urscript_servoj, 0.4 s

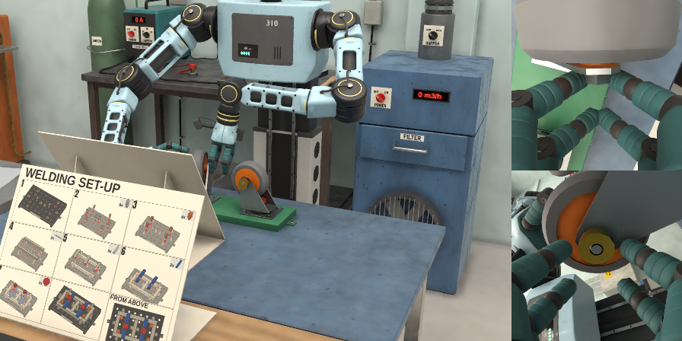R joints 41 37 -74 56 -24 92 -96, 389 -114 914, -37 93 4, -44 -14 -88, 36, tips 18 -26 131, 19 26 131, -19 26 131, -19 -26 131. L joints 55 24 -80 108 -122 85 -85, 377 -11 906, 4 -17 -99, -97 -25 0, 13, tips 19 15 131, 19 -14 130, -19 -4 130, -19 7 130. Torso joints 770. Base. Camera 1913 783 1495, -86 -38 -33, -41 91 1
servoj([0.7137, 0.6487, -1.2970, 0.9692, -0.4143, 1.6113, -1.6804]) # right
rq_move(172) # right
set_thumb([0.018, -0.026, 0.131]) # right
set_index([0.019, 0.026, 0.131]) # right
set_middle([-0.019, 0.026, 0.131]) # right
set_ring([-0.019, -0.026, 0.131]) # right
servoj([0.9662, 0.4163, -1.3936, 1.8847, -2.1337, 1.4804, -1.4900]) # left
rq_move(226) # left
set_thumb([0.019, 0.015, 0.131]) # left
set_index([0.019, -0.014, 0.130]) # left
set_middle([-0.019, -0.004, 0.130]) # left
set_ring([-0.019, 0.007, 0.130]) # left
set_torso([0.770])
set_base([0.000, 0.000, 0.0000])

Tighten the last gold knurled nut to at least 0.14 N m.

servoj([0.7143, 0.6494, -1.2969, 0.9715, -0.4152, 1.6087, -1.6794]) # right
rq_move(195) # right
set_thumb([0.018, -0.021, 0.131]) # right
set_index([0.019, 0.021, 0.131]) # right
set_middle([-0.019, 0.021, 0.131]) # right
set_ring([-0.019, -0.021, 0.131]) # right
servoj([0.9662, 0.4156, -1.3941, 1.8835, -2.1339, 1.4803, -1.4907]) # left
rq_move(255) # left
set_thumb([0.018, 0.004, 0.127]) # left
set_index([0.022, 0.004, 0.122]) # left
set_middle([-0.019, 0.012, 0.121]) # left
set_ring([-0.019, -0.009, 0.122]) # left
set_base([0.000, 0.000, -0.0001])
